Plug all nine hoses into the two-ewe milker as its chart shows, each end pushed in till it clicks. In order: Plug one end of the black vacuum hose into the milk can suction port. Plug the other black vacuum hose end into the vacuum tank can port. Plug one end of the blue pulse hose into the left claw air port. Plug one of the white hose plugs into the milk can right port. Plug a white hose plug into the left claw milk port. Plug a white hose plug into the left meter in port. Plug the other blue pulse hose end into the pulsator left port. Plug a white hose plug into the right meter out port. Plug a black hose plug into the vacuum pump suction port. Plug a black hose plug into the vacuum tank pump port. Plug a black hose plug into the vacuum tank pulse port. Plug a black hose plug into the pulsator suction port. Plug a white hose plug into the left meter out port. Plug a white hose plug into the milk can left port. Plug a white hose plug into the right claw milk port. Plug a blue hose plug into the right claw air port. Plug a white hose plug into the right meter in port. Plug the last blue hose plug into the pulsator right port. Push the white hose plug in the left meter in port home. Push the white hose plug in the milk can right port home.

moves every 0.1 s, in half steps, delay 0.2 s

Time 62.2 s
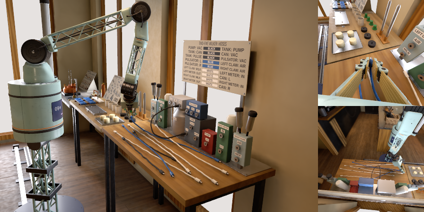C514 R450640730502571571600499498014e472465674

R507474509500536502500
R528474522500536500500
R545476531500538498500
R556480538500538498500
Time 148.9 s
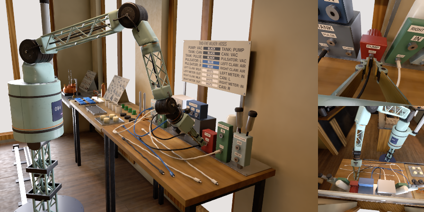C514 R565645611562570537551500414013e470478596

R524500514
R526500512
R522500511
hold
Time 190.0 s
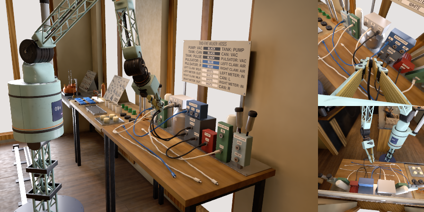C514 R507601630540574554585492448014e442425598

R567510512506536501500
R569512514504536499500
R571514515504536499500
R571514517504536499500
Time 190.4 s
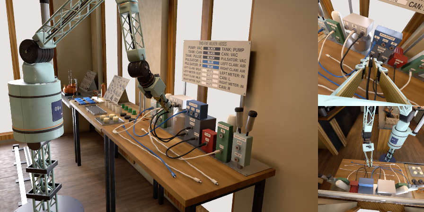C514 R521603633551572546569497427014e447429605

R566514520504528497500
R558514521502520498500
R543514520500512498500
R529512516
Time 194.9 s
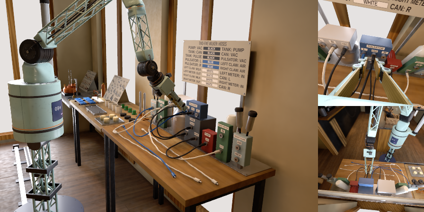C514 R534598643560570539556499417028e449426618

R413464550501460504500
R411474550501460506500
R409488554501460506500
R412500556501460506500
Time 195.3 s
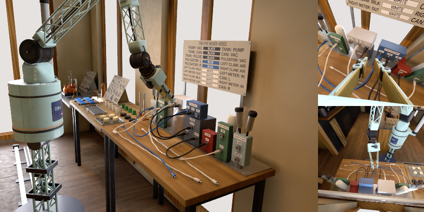C514 R515590653547572551575498434028e441417618

R414514558499458506500
R420528559499458506472
R426542560499460506500
R432554559499460504500
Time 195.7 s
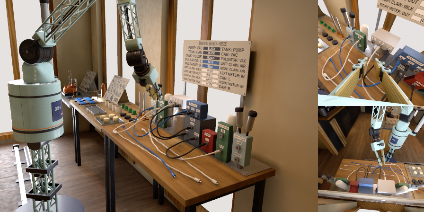C514 R496592665529574560591498458028e441416621

R440562560501460504500
R450570558501460504500
R458580557500460502500
R464584556502462502500
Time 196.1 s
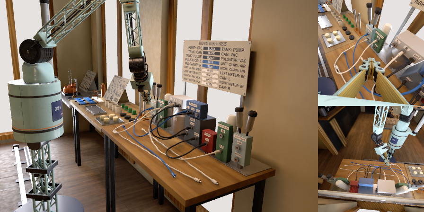C514 R483605678510575565599499485000e451426627

R470586555504464501500
R476586554504464501500
R483588549504466501500
R487582545504470501500
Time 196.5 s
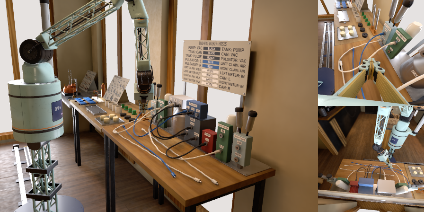C514 R477624690490573567599500514000e465446635

R492570538502474500500
R494552529502480500500
R497536521502488500500
R498522510500494498529
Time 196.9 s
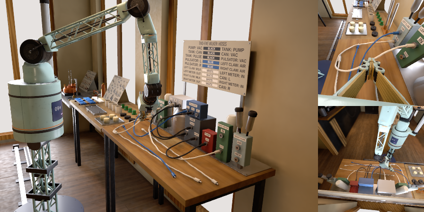C514 R474640699475571566594501535000e474464644

R499508504
hold
hold
hold
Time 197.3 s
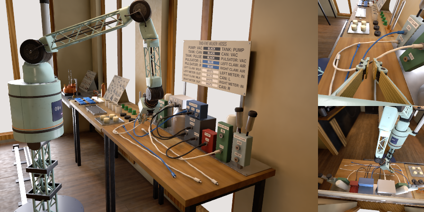C514 R474643700473571565593500538026e475467645

hold
hold
hold
R512510488
R525522478
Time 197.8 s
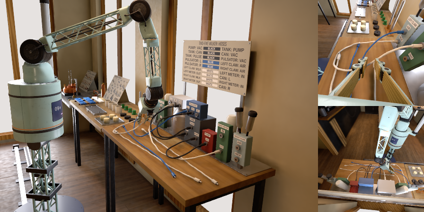C514 R474643700474571565593500537029e475466645

R527534490502502500500
R518542511
R510542527
R503540532
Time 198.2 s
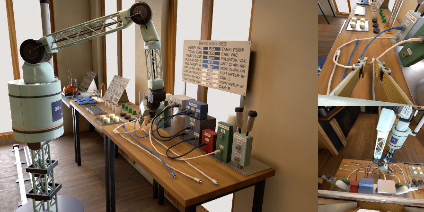C514 R479648698474571566593500537029e477474644

R498532529
R492528526
R489524522
R491522518
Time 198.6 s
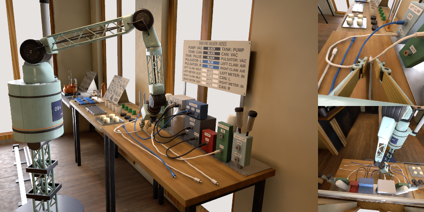C514 R479655704474571566593499537029e479480649

R494518511
R495516507498500502490
R495516507498498502490
R495516507498498502490
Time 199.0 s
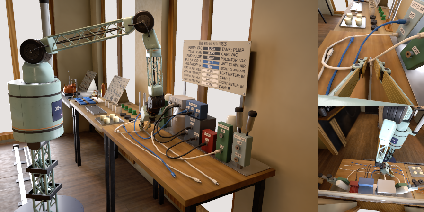C514 R479657706475571566593499536029e480481650

R495514507498500502490
R497512505498500500490
R495512505500498500491
R495512505500498502493
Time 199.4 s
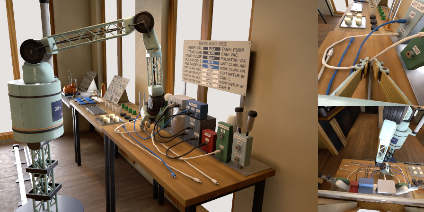C514 R478657707475571566593500536016e480481651

R495512505498498502493
R495512505498498502493
hold
hold
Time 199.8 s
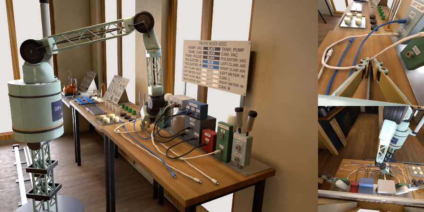C514 R478657707475571566593499536014e480481651

hold
hold
hold
R496508503498498502513
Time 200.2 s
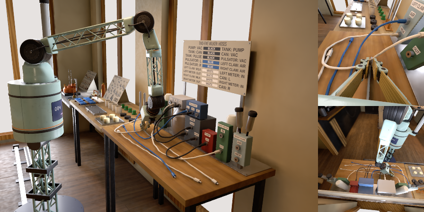C514 R478657707475571566593499536013e480481651

R498502500
R504500487
R514500474
R521500462
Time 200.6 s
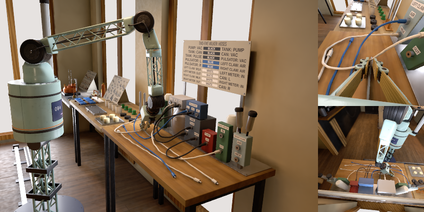C514 R478657706475571566593500536026e480480650

R522500460
R519502467
R514502476
R508500487
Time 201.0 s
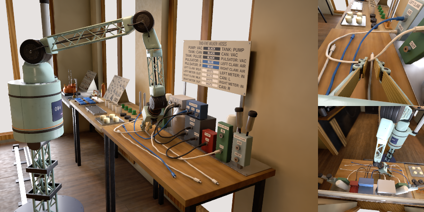C514 R482657699475571566593500536027e480481644

hold
hold
hold
R497506509502496502500
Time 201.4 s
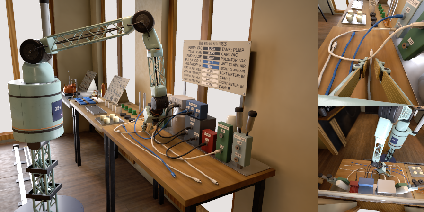C514 R484657697475572565593500536027e480481643

R491512522502494502500
R488512528
R488504528
R488502530
